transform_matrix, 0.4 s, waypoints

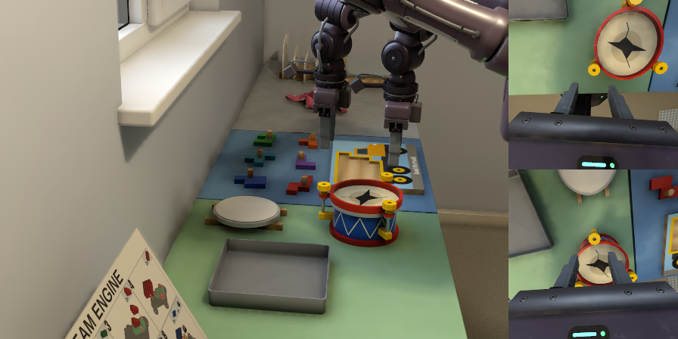R 495 -41 217, 0 0 -100, 12 -99 0, 46. L 338 -1 217, 0 0 -100, 15 -99 0, 46. Base. Camera 56 1448 745, 35 -86 -36, -92 -38 1
right matrix: 0.993 0.119 -0.002 0.495 0.119 -0.993 -0.002 -0.041 -0.002 0.002 -1.000 0.217; gripper: 0.046
left matrix: 0.989 0.150 0.001 0.338 0.150 -0.989 0.000 -0.001 0.001 0.000 -1.000 0.217; gripper: 0.046
base: 0.000 0.000 0.000

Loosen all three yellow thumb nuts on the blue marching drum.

right matrix: 1.000 0.029 -0.004 0.498 0.029 -1.000 -0.003 -0.045 -0.004 0.003 -1.000 0.141
left matrix: 0.992 0.124 -0.001 0.339 0.124 -0.992 0.000 -0.004 -0.001 -0.001 -1.000 0.141
